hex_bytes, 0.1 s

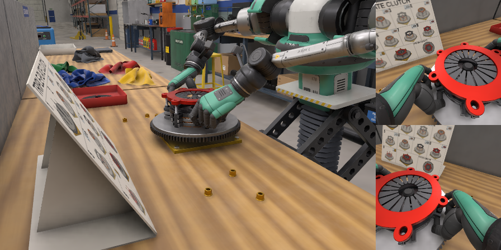R -12 279 967, 17 90 -40, -93 1 -37, 11, tips 17 28 108, 18 64 109, 7 45 62, -10 43 56, -22 42 51. L 49 281 818, -15 89 43, 93 -2 36, 11, tips 17 -29 107, 17 -65 108, 6 -45 63, -10 -43 56, -22 -42 51. Base. Camera 342, 0 32 95, 100 1 0

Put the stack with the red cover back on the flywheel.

800800800800800800FFF800800800800800800800800800800800800800800800800800800800800800FFF800800800800800800800800800800800800800800800800800800
